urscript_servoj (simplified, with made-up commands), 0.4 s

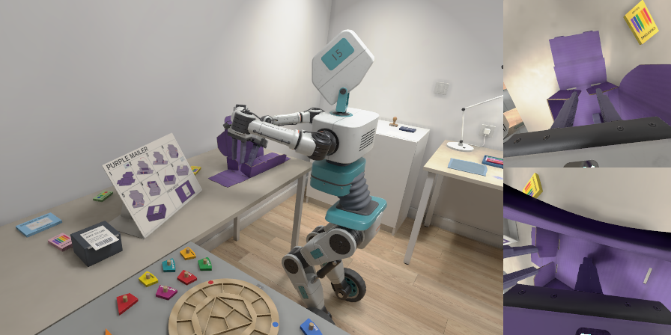R joints 82 18 -88 75 -80 62 -127, 529 53 16, 2 51 -86, -1 -86 -51, 0. L joints 107 33 -106 87 -77 82 -42, 519 165 83, 4 -1 -100, 100 -8 4, 45. Torso joints 250. Base. Camera -493 1387 734, 55 -73 -40, -79 -62 4
right: servoj([1.4316, 0.3198, -1.5388, 1.3164, -1.3889, 1.0743, -2.2129])
right: rq_move(255)
left: servoj([1.8605, 0.5680, -1.8491, 1.5259, -1.3473, 1.4348, -0.7365])
left: rq_move(165)
set_torso([0.250])
set_base([0.000, 0.000, 0.0000])

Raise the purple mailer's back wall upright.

right: servoj([1.4201, 0.3074, -1.5509, 1.2972, -1.3944, 1.0761, -2.2151])
left: servoj([1.8432, 0.5738, -1.8605, 1.5409, -1.3685, 1.4089, -0.7283])
left: rq_move(203)
set_torso([0.248])
set_base([0.000, 0.000, 0.0001])
